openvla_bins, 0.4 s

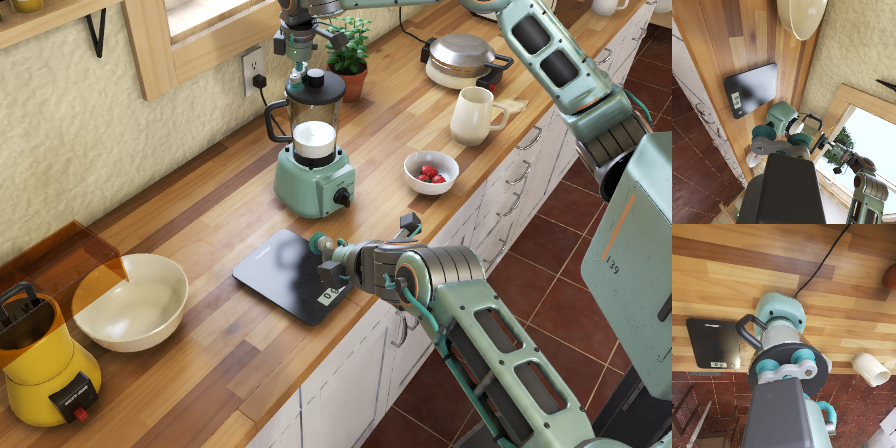R -74 -287 1184, -6 65 76, 25 -73 64, 0. L -17 50 878, -52 -4 85, -35 -90 -25, 40. Camera 908, 2 -72 -69

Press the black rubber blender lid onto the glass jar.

128 135 135 130 123 133 0 128 128 128 128 128 128 255
